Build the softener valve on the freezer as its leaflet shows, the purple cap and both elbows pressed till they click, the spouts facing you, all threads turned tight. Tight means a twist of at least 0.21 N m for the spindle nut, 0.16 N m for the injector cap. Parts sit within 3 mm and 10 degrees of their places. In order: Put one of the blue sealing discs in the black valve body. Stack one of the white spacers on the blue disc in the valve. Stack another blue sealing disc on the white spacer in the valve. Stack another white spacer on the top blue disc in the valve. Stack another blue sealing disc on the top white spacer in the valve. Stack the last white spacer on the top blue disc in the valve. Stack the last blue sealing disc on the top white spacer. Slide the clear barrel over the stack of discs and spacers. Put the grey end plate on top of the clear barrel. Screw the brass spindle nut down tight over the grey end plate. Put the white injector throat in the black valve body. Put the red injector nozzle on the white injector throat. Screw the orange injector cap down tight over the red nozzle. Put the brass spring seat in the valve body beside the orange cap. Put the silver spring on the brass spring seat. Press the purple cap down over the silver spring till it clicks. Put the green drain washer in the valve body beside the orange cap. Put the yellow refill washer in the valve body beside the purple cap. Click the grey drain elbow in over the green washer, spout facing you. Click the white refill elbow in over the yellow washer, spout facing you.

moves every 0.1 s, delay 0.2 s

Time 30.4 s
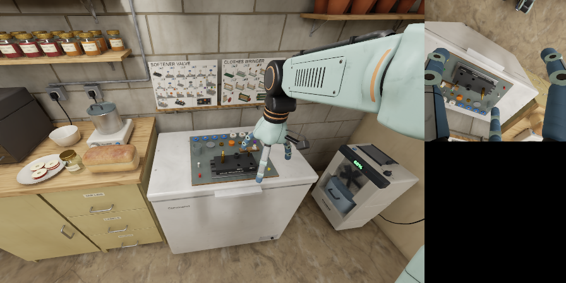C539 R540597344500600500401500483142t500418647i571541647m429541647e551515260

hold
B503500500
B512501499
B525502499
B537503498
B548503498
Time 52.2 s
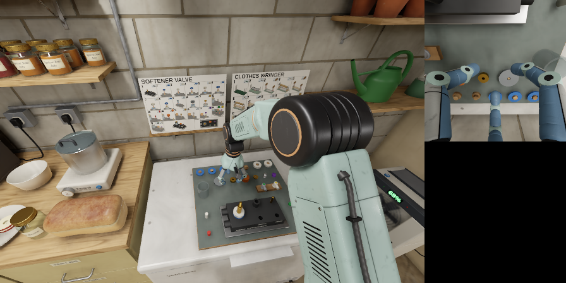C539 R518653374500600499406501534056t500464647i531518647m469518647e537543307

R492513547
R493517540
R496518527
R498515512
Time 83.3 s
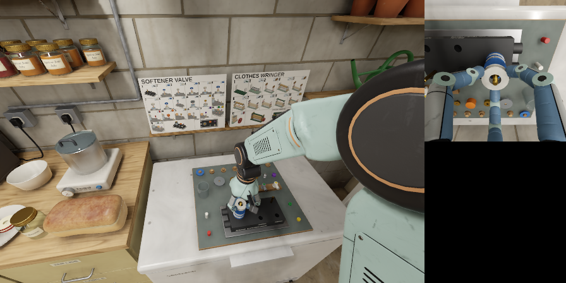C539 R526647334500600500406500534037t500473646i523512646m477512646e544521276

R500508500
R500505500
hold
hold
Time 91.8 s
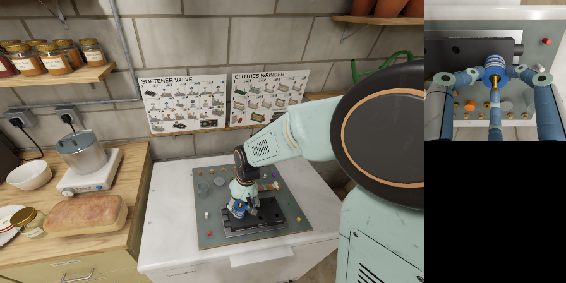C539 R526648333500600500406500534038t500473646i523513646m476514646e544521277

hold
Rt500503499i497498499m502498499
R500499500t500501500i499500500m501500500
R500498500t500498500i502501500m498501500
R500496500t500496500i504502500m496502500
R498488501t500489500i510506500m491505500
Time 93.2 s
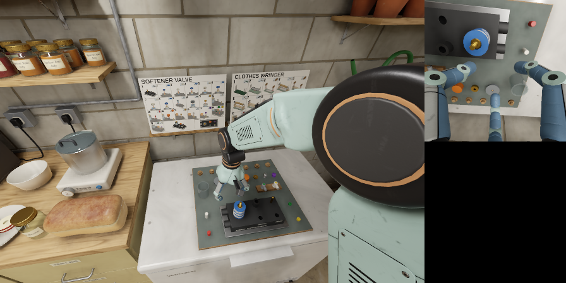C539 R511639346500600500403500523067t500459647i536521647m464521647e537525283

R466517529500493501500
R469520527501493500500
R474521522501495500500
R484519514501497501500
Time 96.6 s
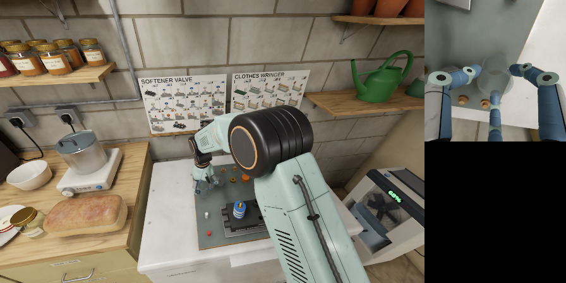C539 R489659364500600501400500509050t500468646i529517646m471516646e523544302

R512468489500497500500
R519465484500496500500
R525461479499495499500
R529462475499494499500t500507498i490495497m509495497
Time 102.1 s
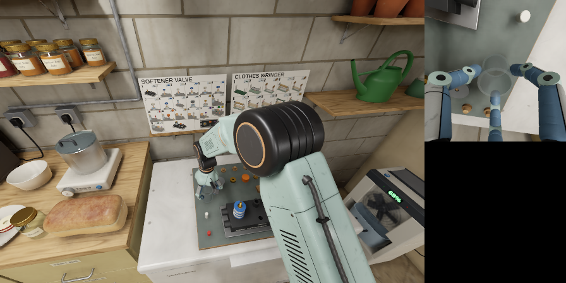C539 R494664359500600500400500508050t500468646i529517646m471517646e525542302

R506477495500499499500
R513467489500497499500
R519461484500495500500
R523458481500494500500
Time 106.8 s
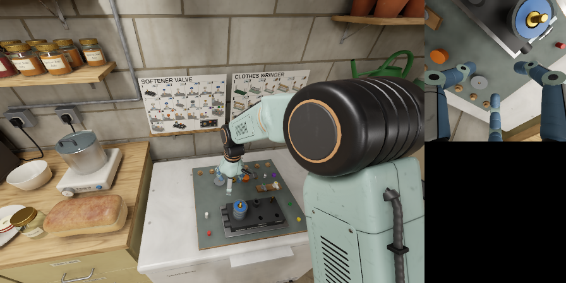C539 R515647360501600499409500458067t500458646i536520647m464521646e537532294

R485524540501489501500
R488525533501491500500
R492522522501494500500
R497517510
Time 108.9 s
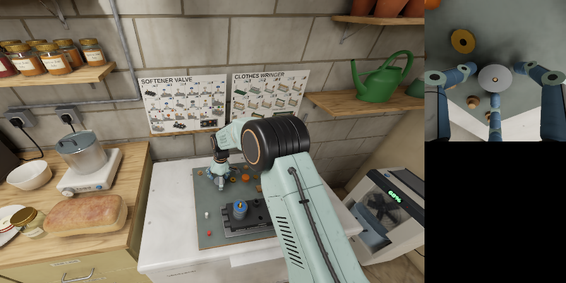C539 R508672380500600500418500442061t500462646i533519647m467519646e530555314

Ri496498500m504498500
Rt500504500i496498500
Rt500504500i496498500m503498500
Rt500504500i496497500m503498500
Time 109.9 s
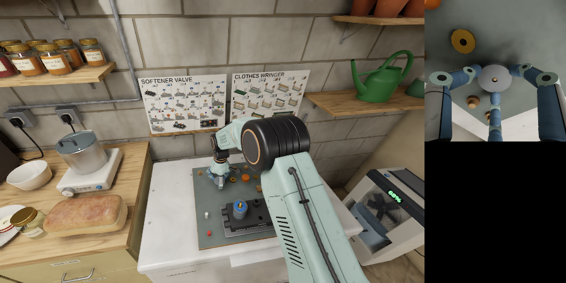C539 R508672380500600500418500442049t500468647i528516647m472516646e530555314

R502474496500499500500
R505465487500497500500
R508462477499495500500
R511462469499494500500
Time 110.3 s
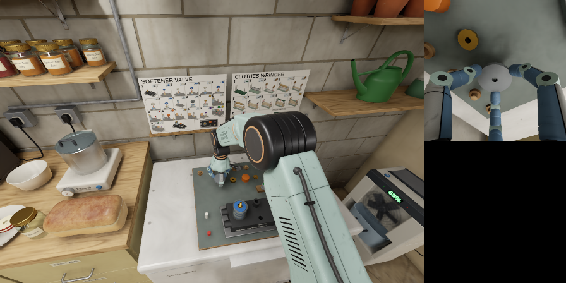C539 R508663378500600500419500441048t500468647i528516647m472517647e532548309

R514465465500493500500
R515470462500493500500
R515474460499494499500
R516476458499494499500
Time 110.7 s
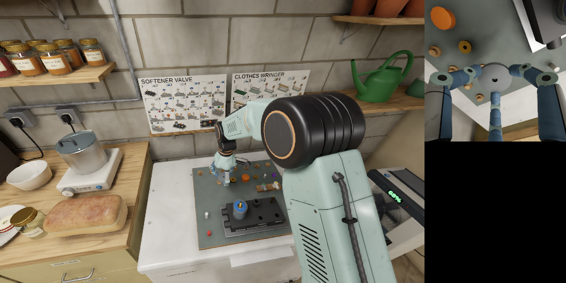C539 R514647365500600501425500434048t500468647i528516647m472517647e537533295

R516478457499493500500
R516483456499493500500
R516488457499494499500
R513498465499496499500
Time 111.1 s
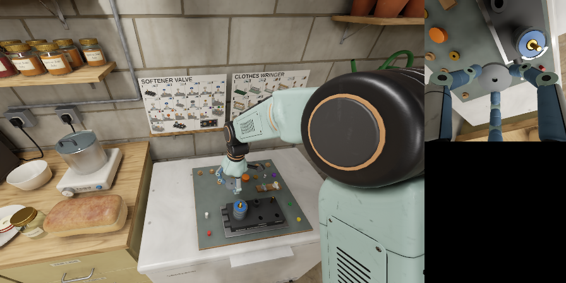C539 R521637347500600501431500427048t500468647i528516647m472517647e543521278

R509507476499498500500
R504511489499499500500t500505498m505496498
R501509497
R500505500
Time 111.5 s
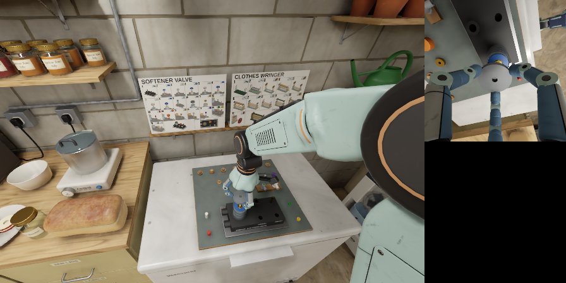C539 R526637334500600500435500424048t500468647i528516647m472517647e546518270

R500502500
hold
hold
hold
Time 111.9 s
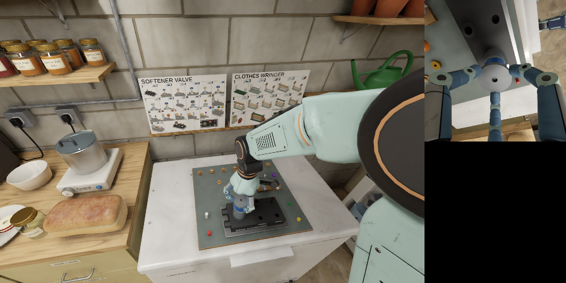C539 R526639333500600500436500424048t500468646i528516647m472516646e545519271

R500502500
R500505499
R500508499
R500511500
R500513501
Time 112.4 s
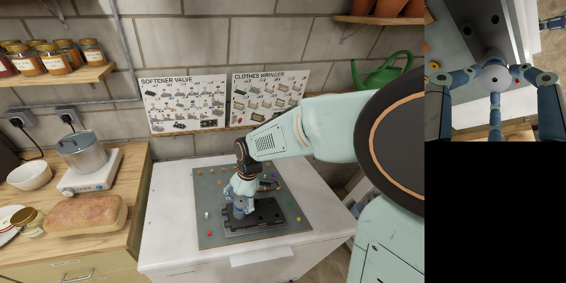C539 R526641333500600500436500424048t500468646i528516647m472516646e545519272

R500511501
R500508500
R500504500
hold
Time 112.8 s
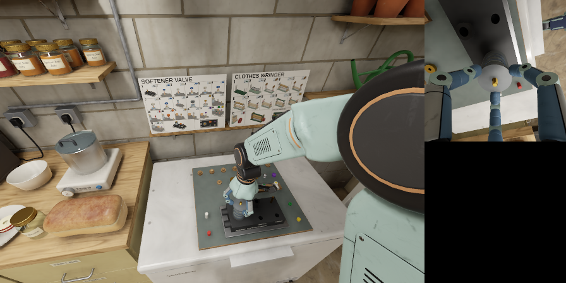C539 R526646333500600500436500424048t500468646i528516647m472516646e544520276

hold
Rt500504499i496497499m504497499
R500499500t500501500i499499500m501499500
R500498500t500499500i501501500m499501500
R500496500t500497500i503502500m497502500
R500487503500498500500t500495500i504503500m496502500
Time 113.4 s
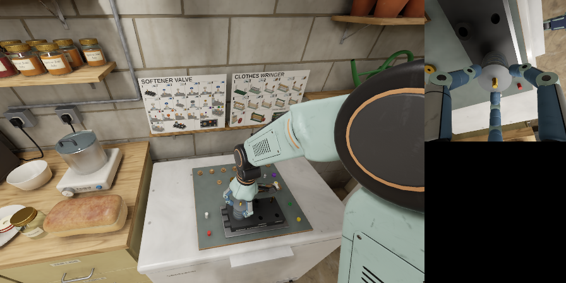C539 R526646333500600500436500424050t500467647i528516647m471517647e544520276

R500479508500496500500t500493500i506503500m494503500
R500482520500492500500t500495500i504502500m496502500
R500492534500488500500
R500504545500484500500
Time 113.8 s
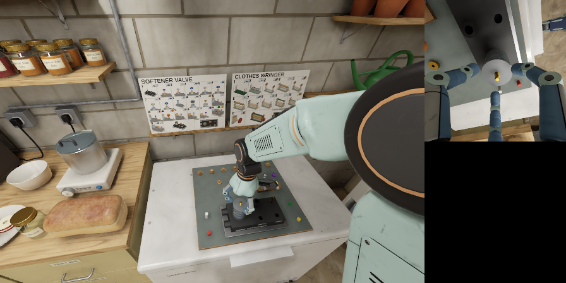C539 R526640336500600500439500421061t500461647i533519647m467519647e545520274

R500512549500482500500
R500518549500482500500
R500521547501482500500
R500524546501481500500
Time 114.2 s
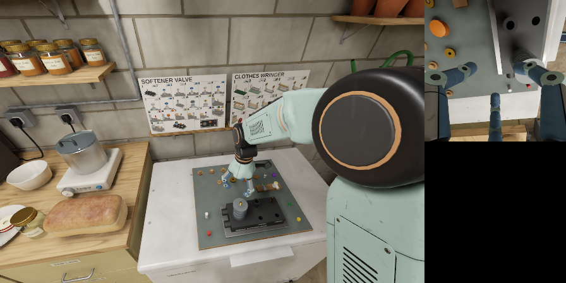C539 R526642355500600499459499409064t500460647i534520647m465520647e542528290

R500527544501482500500
R500529540501484500500
R500528535501486500500
R499524523501491500500
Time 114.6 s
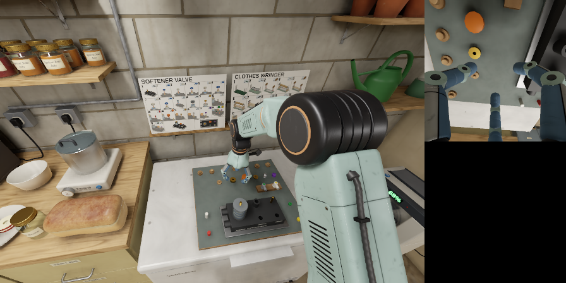C539 R525653374500600499485499401064t500460647i534520647m465520647e540542306

R499518511
R500510503501499500500
R500504500
hold
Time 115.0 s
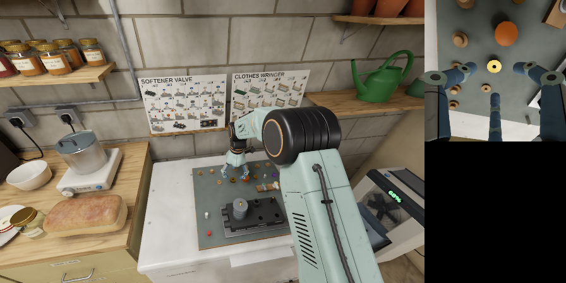C539 R525662383500600499496499400064t500460647i534520647m465520647e539550313

hold
R500506500t500506500i494497500m505497500
R500512500t500502500i498499500m502499500
R500518500t500505499i493496498m507496499
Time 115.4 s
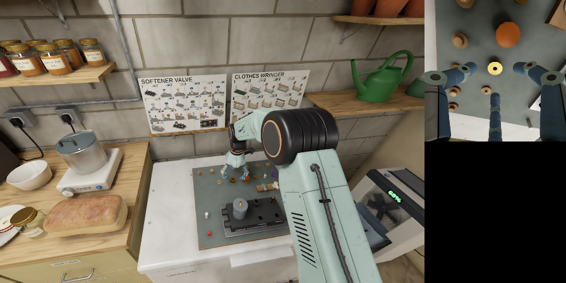C539 R525663383500600500497500400064t500460647i534520647m466520647e539550313

R500520500t500505500i495497500m504497500
R500517500m504498500
R500510500t500504500i497498500m504498500
R500505500t500501500m502499500
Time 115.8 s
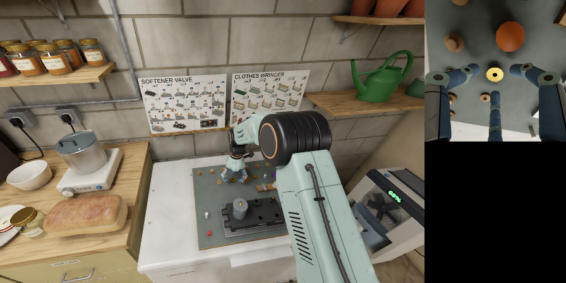C539 R525671383500600499497499400050t500467646i528516646m471516646e539554316

Rt500505499i494496498m506496498
Rt500501500i498499500m501499500
Rt500505499i495497499m505497499
Rt500501500i500500501m501500500
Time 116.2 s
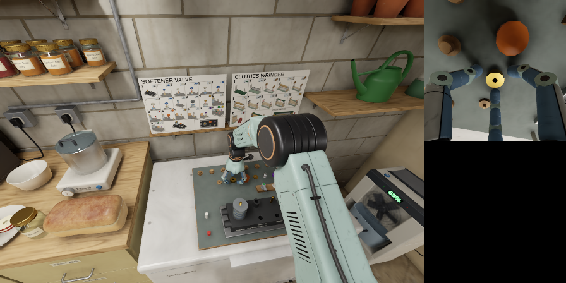C539 R525672383500600500497500400040t500471646i523514646m476514646e538555316

Rt500503501i498499501m502499501
Rt500503501i498499501m502499501
Rt500504500i496498500
Rt500505500i496497500m504498500
Rt500505500i496497500m504498500
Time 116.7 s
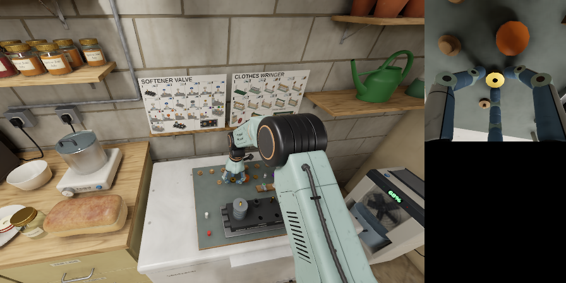C539 R525672383500600500497500400032t500475647i520512647m479512646e538555316

Rt500505500i496498500m504498500
Rt500501500i501500500m504498500
Rt500503498i496498498m503498498
Rt500506497i492495496m507496496
R500500500t500504498i494497497m504497497
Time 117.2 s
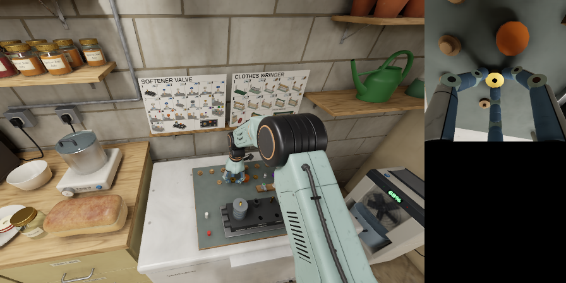C539 R525672383500600500497500400026t500479647i518510647m482511647e538555316

R500497500m504497498
R500492499i495497498
R500484496
R500477491
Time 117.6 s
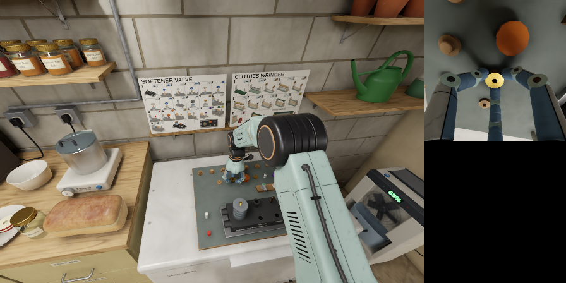C539 R525672383500600500497500400025t500479646i517510646m482510646e539554316

R500471481500499500500
R500467471500497500500
R500467465500497500500t500505499m506497498
R500470462499497500500t500505498i494496497
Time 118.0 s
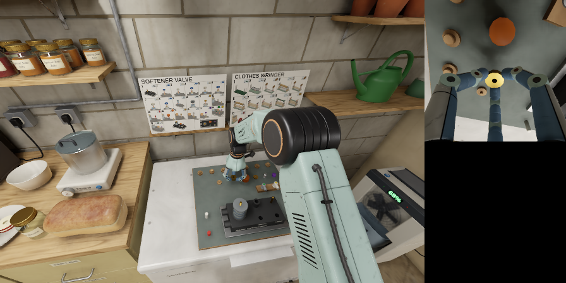C539 R525661377500600500498500400025t500479646i517510646m482510646e540543307

R500472461499497500500t500506498i493496497m507497497
R500473460
R500475459499498500500t500505498
R500476457499497500500
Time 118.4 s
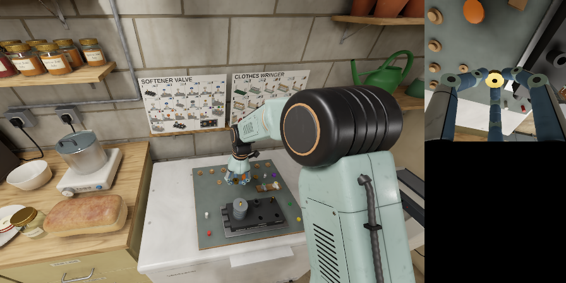C539 R525648360500600500502500400024t500480646i517510646m482511646e542530292

R501478458499497500500
R501481459499498500500
R500489466499498500500
R500497476
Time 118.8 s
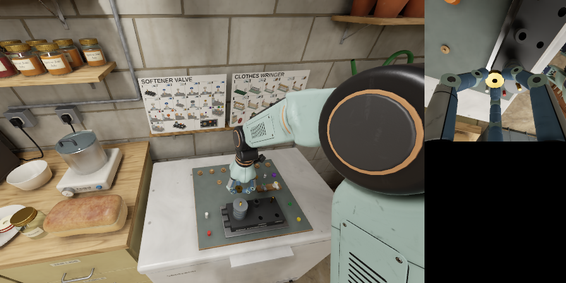C539 R526638342500600500506500400024t500480646i517510646m482511646e545520275

R500503488t500504498i494497498m505497498
R500506496i495497498m504497498
Rt500503499
hold
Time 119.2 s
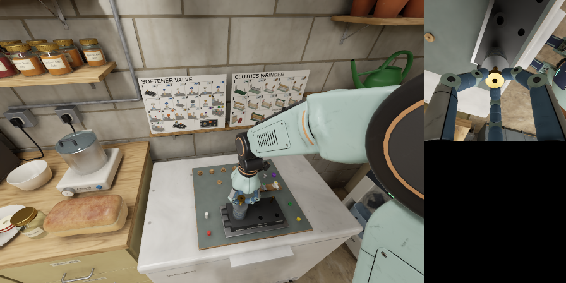C539 R526637334500600500507500400025t500480646i517510646m482511646e546518270

R500500500
hold
hold
R501501501
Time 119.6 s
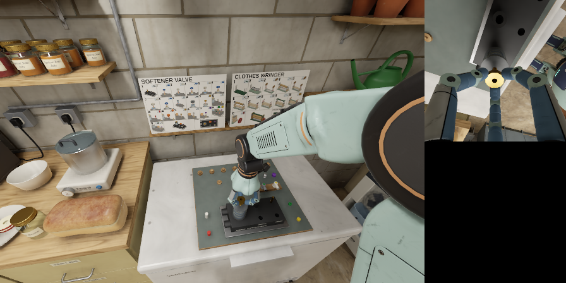C539 R526638333500600500507500400025t500479647i517510646m482510646e546518271

R501503500
R501506500
R500508500
R500509500
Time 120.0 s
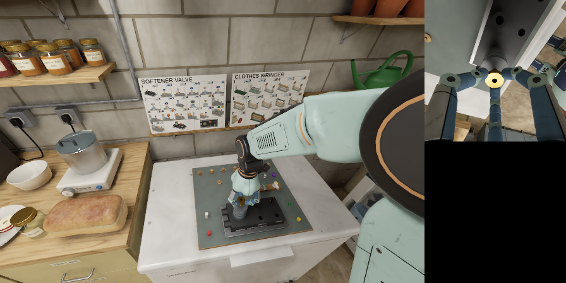C539 R527639333500600500507500400025t500479647i517510646m482510646e546519271

R500508500
hold
R500501500
Rt500505498m505498498
